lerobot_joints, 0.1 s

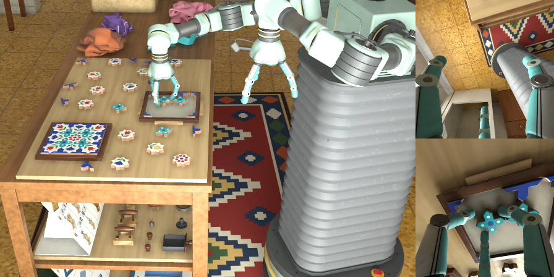R joints 73 31 -76 48 -135 101 46, 621 -329 37, 0 0 -100, -49 87 0, 52, tips 0 -29 146, 32 18 146, -31 18 147. L joints 108 42 -86 111 -115 124 -63, 422 191 310, 0 0 -100, 0 -100 0, 142, tips 0 82 147, 71 -41 147, -71 -41 147. Torso joints 351. Base. Camera 932 1460 1018, -22 -81 -54, -97 26 1
{"right_j1.pos": 73.1, "right_j2.pos": 30.7, "right_j3.pos": -76.4, "right_j4.pos": 47.8, "right_j5.pos": -134.9, "right_j6.pos": 101.2, "right_j7.pos": 45.7, "right_grip.pos": 36, "right_thumb_x.pos": 0.0, "right_thumb_y.pos": -29.2, "right_thumb_z.pos": 146.5, "right_index_x.pos": 31.9, "right_index_y.pos": 18.0, "right_index_z.pos": 146.4, "right_middle_x.pos": -31.1, "right_middle_y.pos": 18.1, "right_middle_z.pos": 146.5, "left_j1.pos": 108.2, "left_j2.pos": 41.9, "left_j3.pos": -86.4, "left_j4.pos": 110.5, "left_j5.pos": -114.6, "left_j6.pos": 124.2, "left_j7.pos": -62.5, "left_grip.pos": 100, "left_thumb_x.pos": 0.0, "left_thumb_y.pos": 82.0, "left_thumb_z.pos": 146.6, "left_index_x.pos": 71.1, "left_index_y.pos": -41.0, "left_index_z.pos": 146.5, "left_middle_x.pos": -71.1, "left_middle_y.pos": -41.0, "left_middle_z.pos": 146.5, "t1.pos": 351.3, "forward.pos": 0.0, "left.pos": 0.0, "turn_left.pos": 0.0}

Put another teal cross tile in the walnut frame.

{"right_j1.pos": 73.2, "right_j2.pos": 30.8, "right_j3.pos": -76.4, "right_j4.pos": 47.9, "right_j5.pos": -134.9, "right_j6.pos": 101.3, "right_j7.pos": 45.7, "right_grip.pos": 36, "right_thumb_x.pos": 0.0, "right_thumb_y.pos": -32.4, "right_thumb_z.pos": 146.4, "right_index_x.pos": 29.0, "right_index_y.pos": 16.8, "right_index_z.pos": 146.4, "right_middle_x.pos": -28.8, "right_middle_y.pos": 16.9, "right_middle_z.pos": 146.5, "left_j1.pos": 108.2, "left_j2.pos": 41.9, "left_j3.pos": -86.4, "left_j4.pos": 110.5, "left_j5.pos": -114.6, "left_j6.pos": 124.2, "left_j7.pos": -62.5, "left_grip.pos": 100, "left_thumb_x.pos": 0.0, "left_thumb_y.pos": 82.0, "left_thumb_z.pos": 146.6, "left_index_x.pos": 71.1, "left_index_y.pos": -41.1, "left_index_z.pos": 146.5, "left_middle_x.pos": -71.1, "left_middle_y.pos": -41.1, "left_middle_z.pos": 146.5, "t1.pos": 351.3, "forward.pos": 0.0, "left.pos": 0.0, "turn_left.pos": 0.0}
